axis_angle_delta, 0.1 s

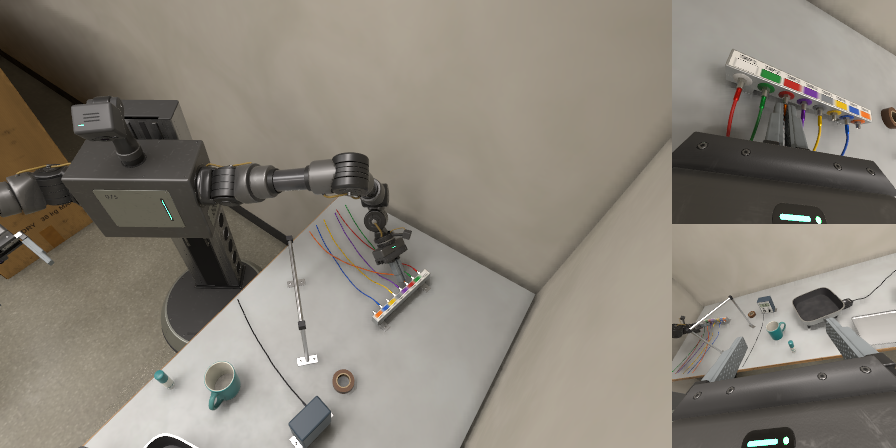R 466 -85 425, 50 78 -39, 83 -55 -5, 110. L 225 792 45, 68 41 -61, 66 -70 26, 5. Base. Camera 874 583 1144, -62 0 -78, -1 100 0

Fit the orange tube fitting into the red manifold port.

right position: 0.1 0.1 0.0
left position: 0.6 0.4 0.0; rotation: 0.47 -0.88 -0.12 0.3; gripper: 0.0
base: 0.0 0.0 0.0
